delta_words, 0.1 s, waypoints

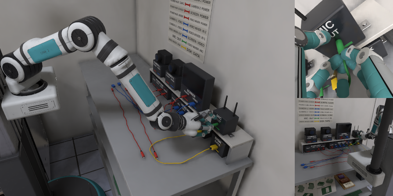R 270 603 724, 87 38 32, -35 93 -15, 25, tips 0 -44 147, 7 -4 146, 6 7 147, -7 6 148, -8 -4 146. Base. Camera 755, 0 53 85, 100 0 0

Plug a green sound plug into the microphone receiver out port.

R left 2 close 4t500505500i502501499m502504500r499505499l498501499 B500501500
